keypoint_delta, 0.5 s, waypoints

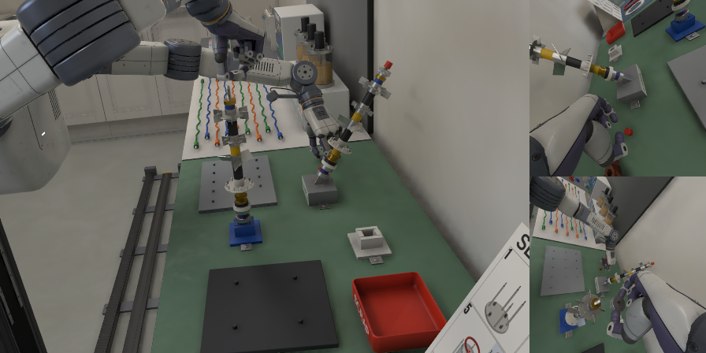R -73 260 973, 1 100 0, 58 -1 82, 14, tips 17 26 107, 17 66 108, 7 45 63, -10 43 56, -22 42 51. L 99 571 1270, 0 100 0, -41 0 91, 9, tips 17 -30 107, 18 -64 108, 7 -43 74, -10 -40 66, -21 -39 59. Camera 612, -4 43 90, 100 9 0

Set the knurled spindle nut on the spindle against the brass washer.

R479510516509500511493500488t500506498i501492497m500500500r500499501l500500500 L500500500498499504501499496t500500500i500500500m500500500r500500499l500501501
